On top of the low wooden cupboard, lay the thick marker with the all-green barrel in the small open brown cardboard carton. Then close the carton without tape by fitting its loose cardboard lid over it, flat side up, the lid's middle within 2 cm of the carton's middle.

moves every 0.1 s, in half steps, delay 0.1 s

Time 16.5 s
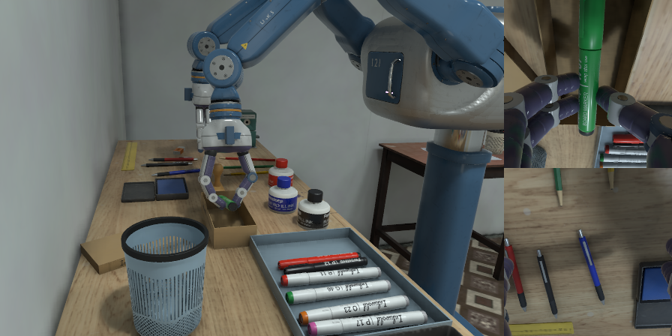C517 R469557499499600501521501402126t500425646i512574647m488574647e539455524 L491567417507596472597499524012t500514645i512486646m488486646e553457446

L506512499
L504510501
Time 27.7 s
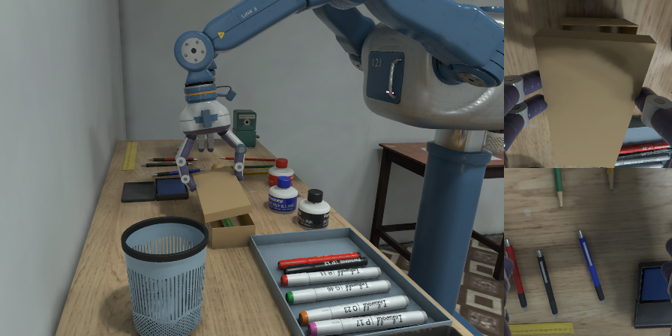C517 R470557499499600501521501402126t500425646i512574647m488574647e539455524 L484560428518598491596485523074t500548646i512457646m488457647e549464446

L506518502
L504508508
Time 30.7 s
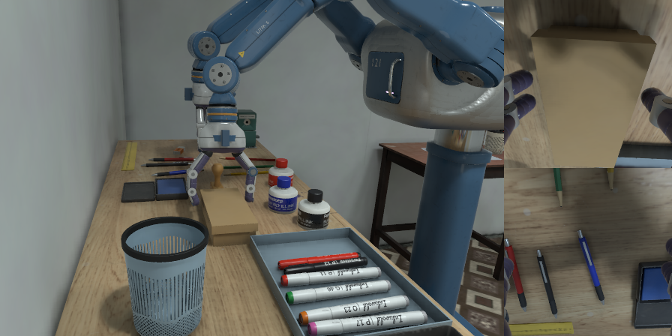C517 R469557499499600501521501402126t500425646i512574647m488574647e539455524 L487570432503598480597502523093t500556646i512446647m488446647e552459454

L507460501
L515426504
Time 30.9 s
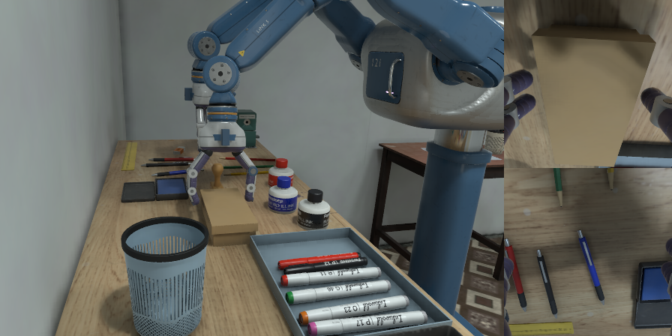C517 R469557499499600501521501402126t500425646i512574647m488574647e539455524 L487569432503598480597502523093t500556646i512446647m488445647e552459454

L537414509
L557422512
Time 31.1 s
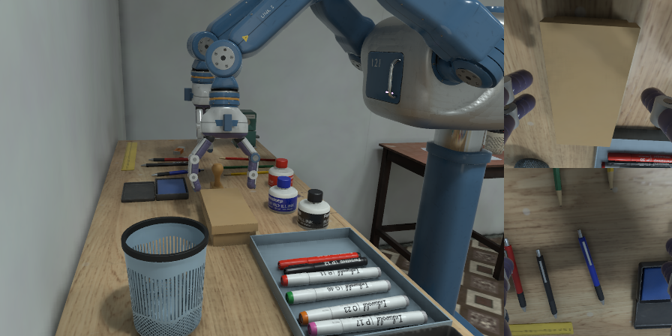C517 R469557499499600501521501402126t500425646i512574647m488574647e539455524 L489560432503598480597502523093t500556646i512446647m488445647e555454456

L568428514
L566438514
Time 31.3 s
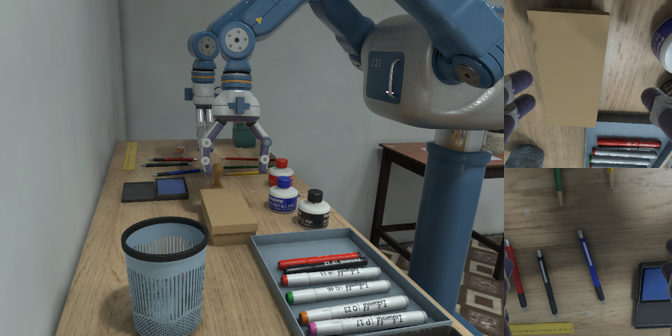C517 R469557499499600501521501402126t500425646i512574647m488574647e539455524 L495552433502598480597502523093t500556646i512446647m488445647e560447458

L543462511
hold
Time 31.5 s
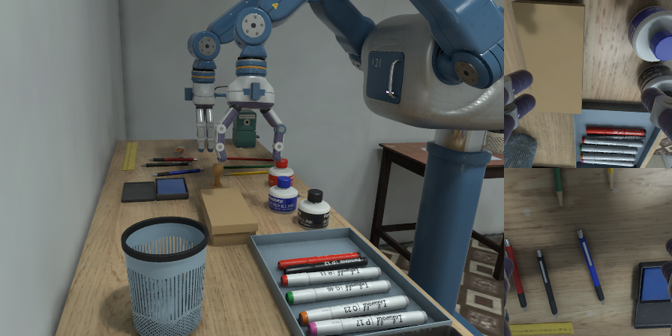C517 R470557499499600501521501402126t500425646i512574647m488574647e539455524 L501547434502598480597503523093t500556646i512446647m488445647e566440462

L503498502
hold
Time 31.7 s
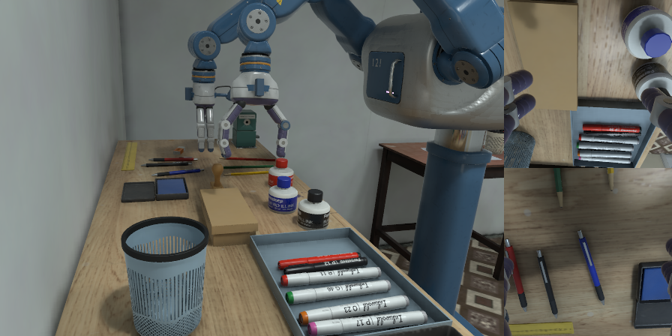C517 R470557499499600501521501402126t500425646i512574647m488574647e539455524 L502546434503598480597502523093t500556646i512446647m488445647e568439463

hold
hold
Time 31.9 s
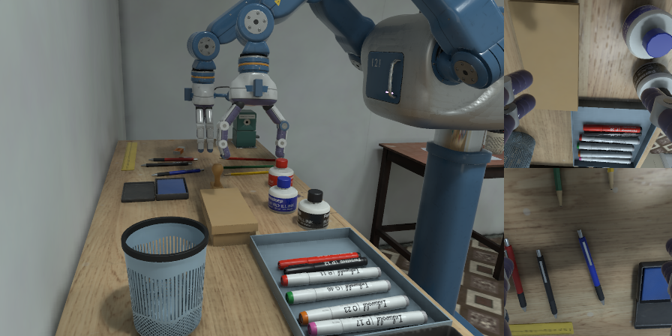C517 R469557499499600501521501402126t500425646i512574647m488574647e539455524 L502546434503598480597502523093t500556646i512446647m488445647e568439462

L506496505
hold
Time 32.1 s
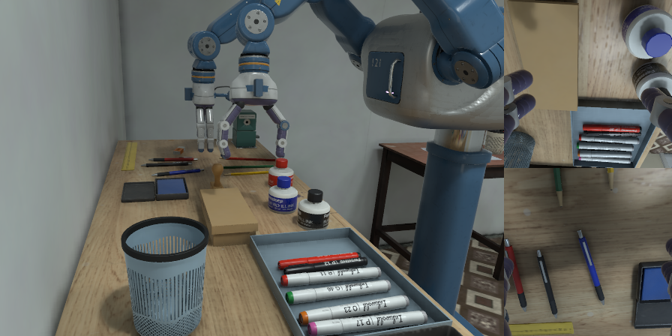C517 R470557499499600501521501402126t500425646i512574647m488574647e539455524 L502546434503598480597502523093t500556646i512446647m488445647e568439462

hold
hold
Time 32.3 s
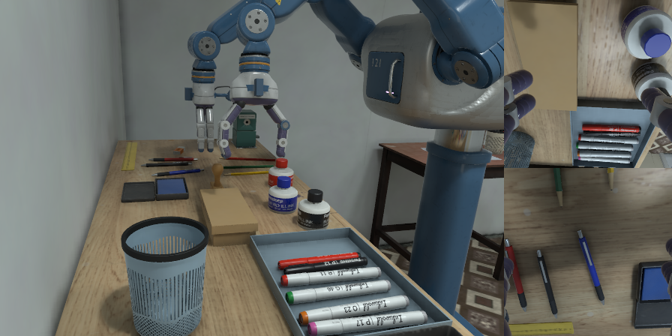C517 R469557499499600501521501402126t500425646i512574647m488574647e539455524 L502546434503598480597502523093t500556646i512446647m488445647e568439463

hold
hold
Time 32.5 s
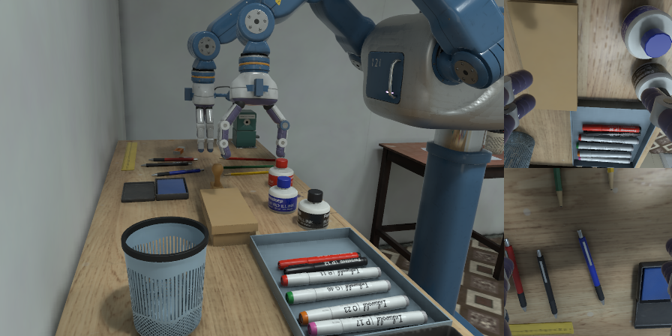C517 R469557499499600501521501402126t500425646i512574647m488574647e539455524 L502546434503598480597502523093t500556646i512446647m488445647e568439463

hold
hold
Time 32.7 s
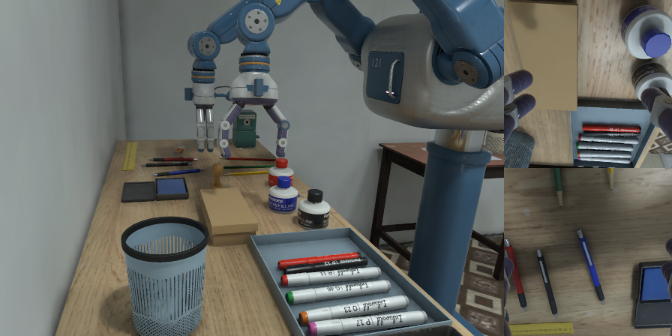C517 R469557499499600501521501402126t500425646i512574647m488574647e539455524 L502546434503598480597502523093t500556646i512446647m488445647e568439463

hold
hold
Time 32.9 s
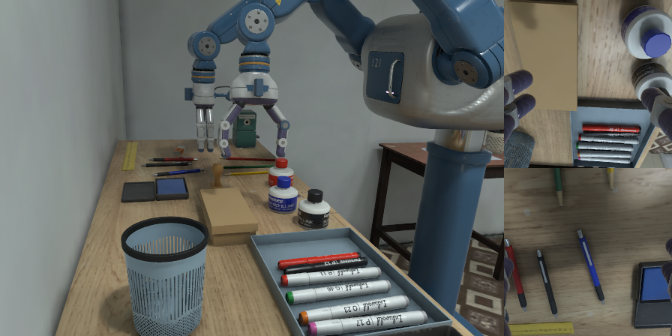C517 R469557499499600501521501402126t500425646i512574647m488574647e539455524 L502546434503598480597502523093t500556646i512446647m488445647e568439463

done
